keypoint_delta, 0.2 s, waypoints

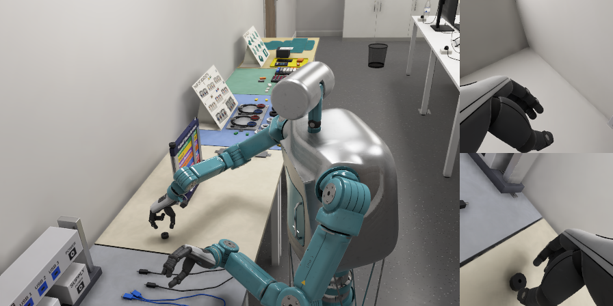R -309 948 1233, 0 100 0, -100 0 5, 27, tips 15 17 124, 15 76 125, 7 44 74. L -206 785 801, -60 17 -78, 11 98 13, 32, tips 14 -23 125, 21 -70 125, 4 -70 125. Base. Camera 1005, -3 47 88, 100 6 0

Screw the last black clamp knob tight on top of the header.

R501508500504500501495500501t500500500i500500500m500499499 L500500500499496500500505501t500500500i500500500m500500500 B500500500
